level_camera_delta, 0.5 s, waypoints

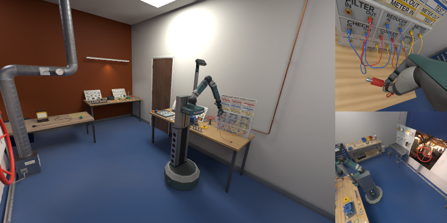R 791 608 1958, -26 96 7, 96 26 4, 0, tips 13 36 126, 17 51 125, 6 45 62. Base. Camera 1711, 2 28 96, 100 -5 0

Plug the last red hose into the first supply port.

R459583550509506499500t503517494i503486494m500500500 B500500500
